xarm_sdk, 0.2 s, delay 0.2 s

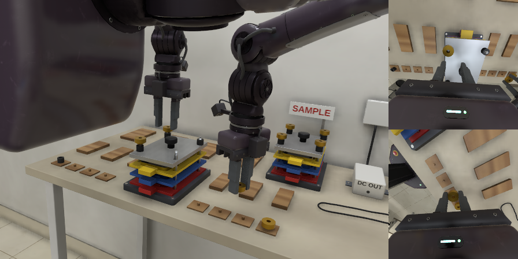R 370 -199 70, 0 0 -100, 93 -38 0, 25. L 457 40 144, 1 0 -100, -2 -100 0, 36. Base. Camera -201 -371 354, 86 43 -28, 46 -89 6
right.set_servo_cartesian([370.5, -199.4, 70.2, 180.0, -0.1, 67.9])
right.set_gripper_position(195)
left.set_servo_cartesian([457.3, 40.3, 144.5, 179.8, -0.5, -1.0])
left.set_gripper_position(278)
base.move(0.0, 0.0, 0.0)

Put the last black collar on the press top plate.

right.set_servo_cartesian([428.1, -129.0, 110.0, 180.1, 0.0, 67.9])
right.set_gripper_position(0)
left.set_servo_cartesian([422.3, 134.9, 123.6, 180.1, 0.1, -0.5])
base.move(0.2, 0.0, 0.0)
